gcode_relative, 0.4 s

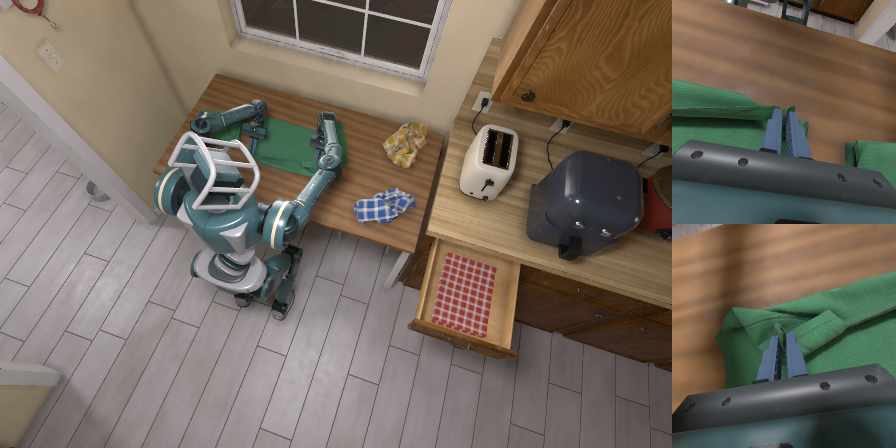R 506 -187 848, -59 1 -81, 1 100 0, 9. L 465 138 842, -71 0 -70, 0 100 0, 8. Base. Camera -416 -548 2278, 41 12 -91, 31 -95 2

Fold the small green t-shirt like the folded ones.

T1 G91 G1 X1.1 Y0.0 Z-0.8 A0.3 B0.0 C0.0 S32.6
T2 G91 G1 X0.2 Y5.7 Z-0.9 A-0.1 B0.0 C0.0 S33.1
